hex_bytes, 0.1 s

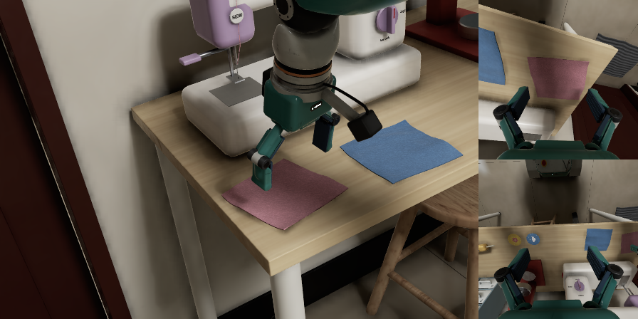R 388 226 682, 0 100 0, -88 0 -47, 96. L 15 409 603, -14 98 16, -76 0 -65, 96. Camera 1214, -7 54 84, 99 13 0

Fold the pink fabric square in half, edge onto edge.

800800800800800800000800800800800800800000
